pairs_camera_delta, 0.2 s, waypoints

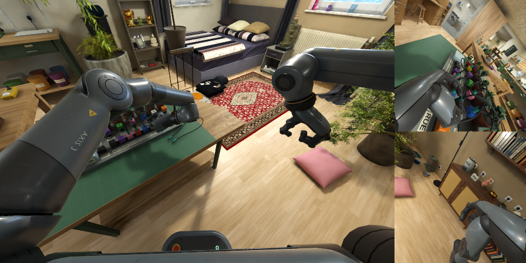R 328 27 429, 1 68 74, 84 40 -38, 28, tips 17 16 107, 27 77 109, 6 44 74, -13 41 66. L -237 -66 654, -72 -29 63, 58 -75 32, 0, tips 17 -35 108, 25 -57 109, 6 -45 63, -14 -43 57. Base. Head -1 47. Camera 528, 0 -68 -74

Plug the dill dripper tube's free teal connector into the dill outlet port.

R: position x=+0 y=+0 z=+0 rotation rx=+0.6 ry=+0.3 rz=-0.3 grip=+1 thumb thumb_x=+1 thumb_y=-1 thumb_z=+0 index index_x=+0 index_y=+0 index_z=+0 middle middle_x=+0 middle_y=+0 middle_z=+0 ring ring_x=+0 ring_y=+0 ring_z=+0 | L: position x=-3 y=+6 z=+7 rotation rx=+1.9 ry=-0.9 rz=+2.1 thumb thumb_x=+1 thumb_y=-6 thumb_z=-2 index index_x=+0 index_y=+6 index_z=-3 middle middle_x=+0 middle_y=+0 middle_z=+0 ring ring_x=+0 ring_y=+0 ring_z=+0 | base forward=+0 left=+0 turn_left=+0.0
